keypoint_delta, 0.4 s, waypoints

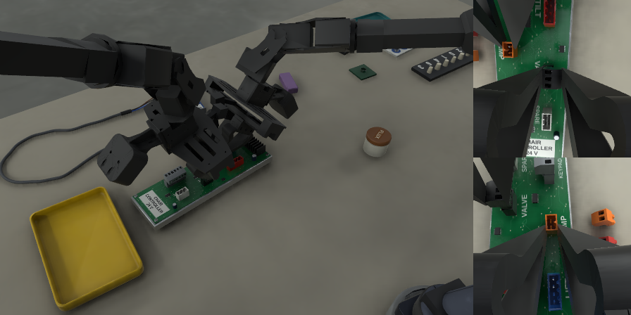R -35 479 463, -49 77 -41, -62 2 78, 8. L -41 459 411, 19 97 14, 60 -1 -80, 14. Camera 506, 0 72 69, 100 -1 0

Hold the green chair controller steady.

R500502499497500507507500494 L504482507496499511508498495
